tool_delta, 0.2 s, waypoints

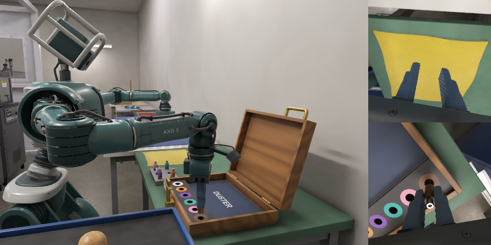R 47 307 618, 1 100 1, -17 1 -99, 15. L -106 274 1391, 2 97 -25, 99 1 11, 30. Base. Camera 387, 0 15 99, 100 -1 0

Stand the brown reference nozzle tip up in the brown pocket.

R500500504500500500490 L500500500500500500500 B500500500
